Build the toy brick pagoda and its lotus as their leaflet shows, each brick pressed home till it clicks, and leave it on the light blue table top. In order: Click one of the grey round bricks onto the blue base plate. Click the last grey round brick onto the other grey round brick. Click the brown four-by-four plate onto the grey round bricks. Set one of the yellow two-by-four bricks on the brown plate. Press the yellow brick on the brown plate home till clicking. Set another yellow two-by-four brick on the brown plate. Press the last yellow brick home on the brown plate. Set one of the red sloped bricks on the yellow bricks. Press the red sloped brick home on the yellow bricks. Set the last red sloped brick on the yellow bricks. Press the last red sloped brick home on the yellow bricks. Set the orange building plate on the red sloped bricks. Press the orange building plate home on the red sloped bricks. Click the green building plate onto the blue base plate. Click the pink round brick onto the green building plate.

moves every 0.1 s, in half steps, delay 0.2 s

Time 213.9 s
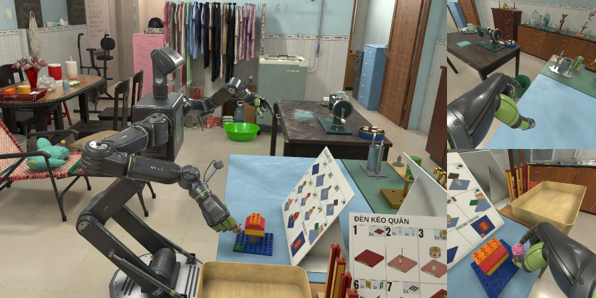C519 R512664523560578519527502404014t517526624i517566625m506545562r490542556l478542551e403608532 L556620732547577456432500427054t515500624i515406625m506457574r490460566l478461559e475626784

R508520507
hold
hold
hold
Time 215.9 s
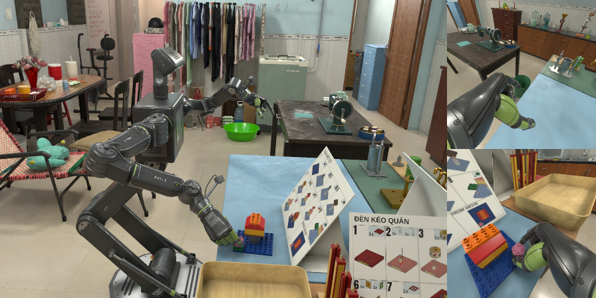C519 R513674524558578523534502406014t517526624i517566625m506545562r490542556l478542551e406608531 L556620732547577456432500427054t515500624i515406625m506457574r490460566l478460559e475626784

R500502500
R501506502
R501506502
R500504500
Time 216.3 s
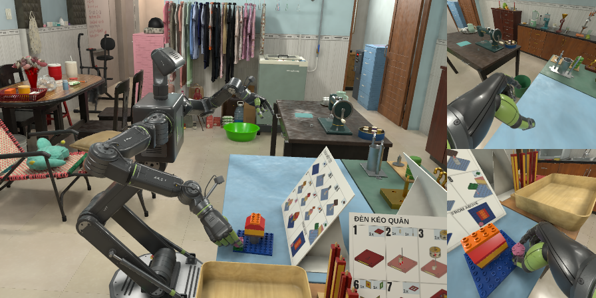C519 R513674524557578523535502406014t517526624i517566625m506545562r490542556l478542551e406609531 L556620732547577456432500427054t515500624i515406625m506457574r490460566l478460559e475626784

R498504501
hold
hold
R499506498499500503500
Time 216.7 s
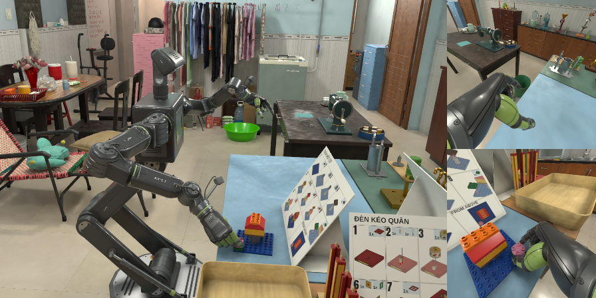C519 R513675524558578523535502406014t518526624i517566625m506545562r490542556l478542551e406609531 L556620732547577456432500427054t515500624i515406625m506457574r490460566l478461559e475626784

R497510499498500505500
R497514499498500505500
R497518499498500505500
R497518499499500507500
R496518497
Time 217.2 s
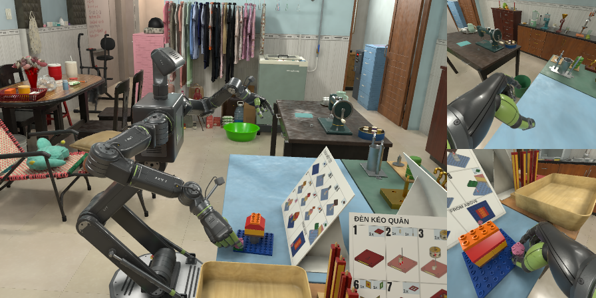C519 R513676524556580522535501406014t519526624i517566625m506545562r490542556l478542551e407608531 L556620732547577456432500427054t515500624i515406625m506457574r490460566l478460559e475626784

R496520497
R496518497500502504500
R496518497
hold
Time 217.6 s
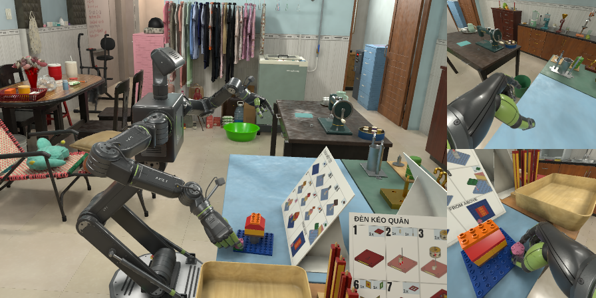C519 R513676524555580522535501406014t519526624i518566625m506545562r490542556l478542551e408608530 L556620732547577456432500427054t515500624i515406625m506457574r490460566l478460559e475626784

Rt500524492i502476491r500501500
R499514498501502502500t500509498i500492498
R500508500503502498500t500499500i500501500r500499500
R500504500503500496500t500497500i500503500r500499500
R503498501503500496500t499495500i500504500
R503494501t497487500i499513500m500499505r500499502l501498502
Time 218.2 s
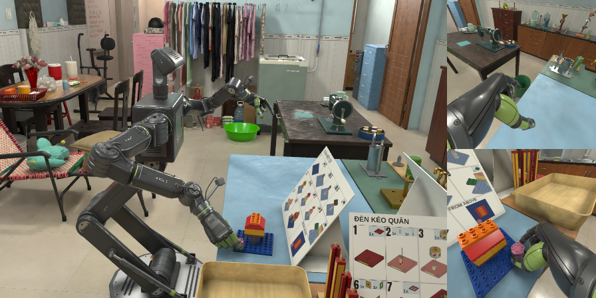C519 R513676524556580523535502406017t520525624i518568626m506545562r490542556l478542551e407609531 L556620732547577456432500427054t515500624i515406625m506457574r490460566l478461559e475626784

Rt496489500i498511500m500498507r500499506l500499503
R501496502t497493500m500499508r500499505l501498505
Rt498499500m500500506l500499503
Ri499500500m500500505r500500502l500500502
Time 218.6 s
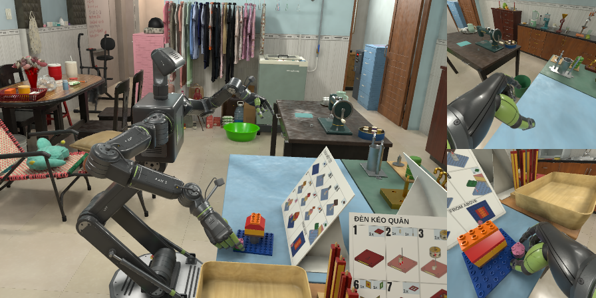C519 R513676524557579523535502406033t517513624i516579626m506543568r490541560l478541554e407609531 L556620732547577456432500427054t515500624i515406625m506457574r490460566l478460559e475626784

Rt499501500r500500502l500500502
R497494499r500500502
R487472493r500500502
R478444485500498500500r500500502l500500502
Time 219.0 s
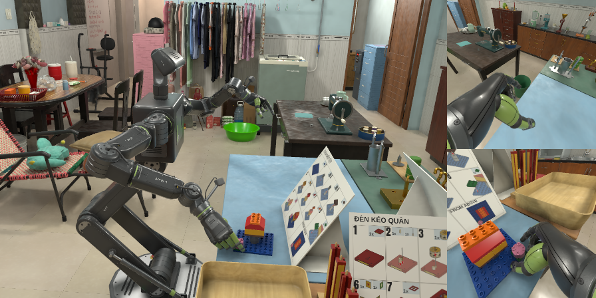C519 R513676524557579523535502406033t516513624i515580626m506543574r490540563l478540557e407609531 L556620732547577456432500427054t515500624i515406625m506457574r490460566l478460559e475626784

R478420485499494498500r500500502
R486404492499490498500
R503402510499490498500l501499501e477468513
R524412530499490498500
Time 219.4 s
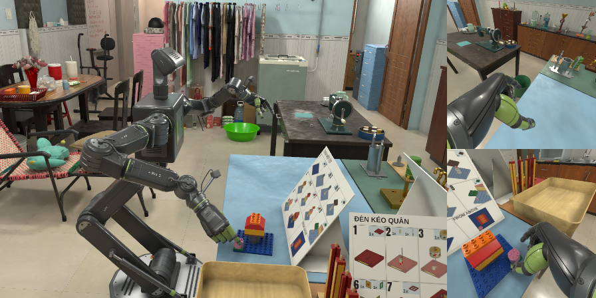C519 R509663521557578524537502407033t515514624i515580626m506543574r490540565l478540559e399601535 L556620732547577456432500427054t515500624i515406625m506457574r490460566l478460559e475626784

R546438554501490497500
R559466572501488497500
R566484580501490497500
R565494578499490498500
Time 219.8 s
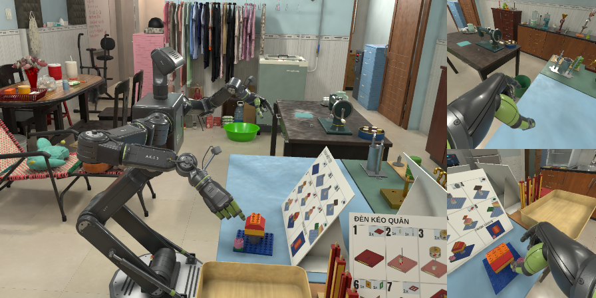C519 R516647530556577529544501410033t515514624i515580626m506543574r490540566l479539560e403600533 L556620732547577456432500427054t515500624i515406625m506457574r490460566l478461559e475626784

R558498571499490498500
R548500560499492498500
R539500549501494497500
R529498539
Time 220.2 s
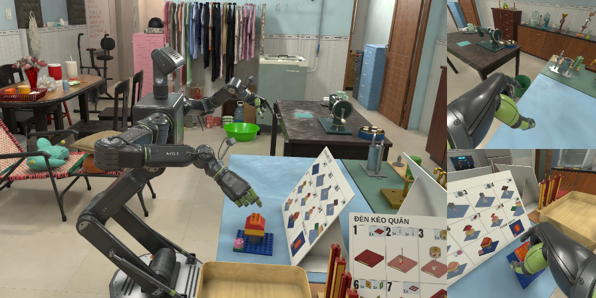C519 R528646545555577533551500414033t515514624i515580626m506543574r490540566l479539560e418603528 L556620732547577456432500427054t515500624i515406625m506457574r490460566l478461559e475626784

R516498521500498500500
hold
hold
hold
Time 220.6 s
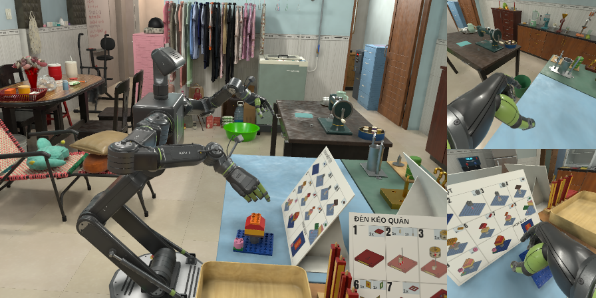C519 R534646552554577534553500415033t515514624i515580626m506543574r490540566l479539560e424605526 L556620732547577456432500427054t515500624i515406625m506457574r490460566l478461559e475626784

R498498501
hold
hold
R498498501
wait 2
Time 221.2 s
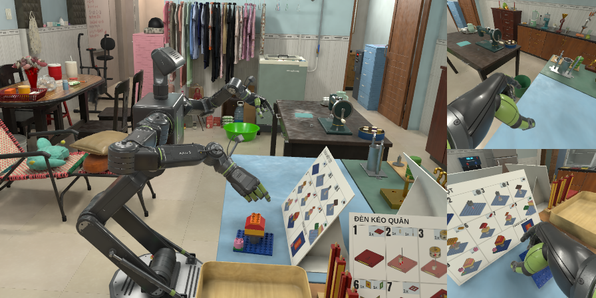C519 R534646552554577534553500415033t515514624i515580626m506543574r490540566l479539560e424605526 L556620732547577456432500427054t515500624i515406625m506457574r490460566l478460559e475626784

hold
R494472510500496500500
R489444518500494500500
R483426528500490500500
R479418537500486500500
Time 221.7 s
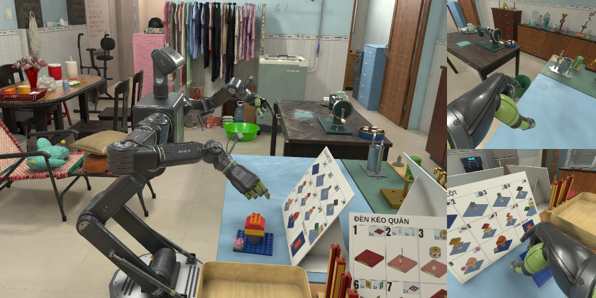C519 R533640554554577535555500416033t515514624i515580626m506543574r490540566l479539560e423604527 L556620732547577456432500427054t515500624i515406625m506457574r490460566l478461559e475626784

R477412541500484500500
R478410542500484500500
R478412542500484500500
R479418540500486500500
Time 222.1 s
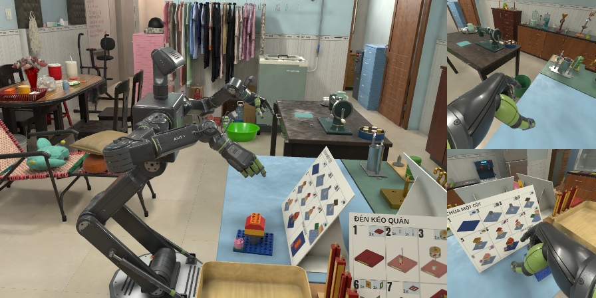C519 R528622562550577541564500423033t515514624i515580626m506543574r490540566l479539560e422604527 L556620732547577456432500427054t515500624i515406625m506457574r490460566l478460559e475626784

R481426536500486500500
R485436531500488500500
R487448526500490500500
R489460518500492500500
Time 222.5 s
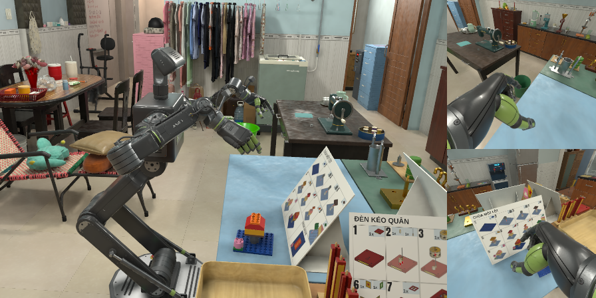C519 R524606570546577545571499429033t515514624i515580626m506543574r490540566l479539560e428604526 L556620732547577456432500427054t515500624i515406625m506457574r490460566l478461559e475626784

R494478510
hold
hold
R500498500
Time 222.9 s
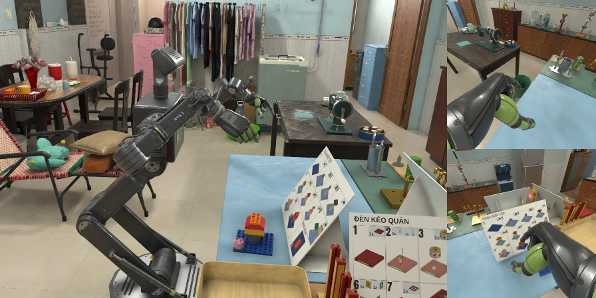C519 R522601573544577547573499432033t515514624i515580626m506543574r490540566l479539560e431603526 L556620732547577456432500427054t515500624i515406625m506457574r490460566l478461559e475626784

hold
hold
hold
hold
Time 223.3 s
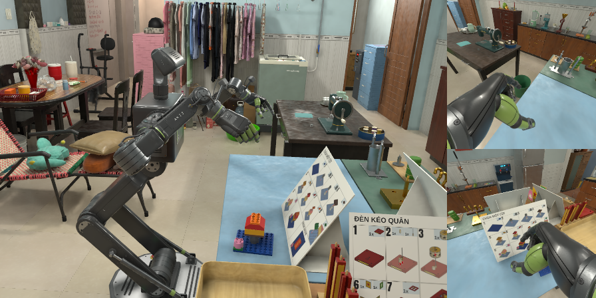C519 R522601573544577547573499432033t515514624i515580626m506543574r490540566l479539560e431603526 L556620732547577456432500427054t515500624i515406625m506457574r490460566l478460559e475626784

hold
hold
hold
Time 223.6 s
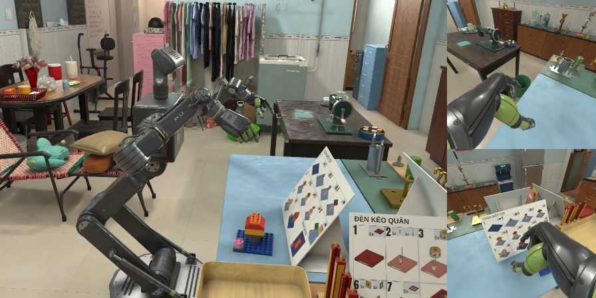C519 R522601573544577547573499432033t515514624i515580626m506543574r490540566l479539560e431603526 L556620732547577456432500427054t515500624i515406625m506457574r490460566l478460559e475626784

hold
hold
hold
hold
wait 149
done
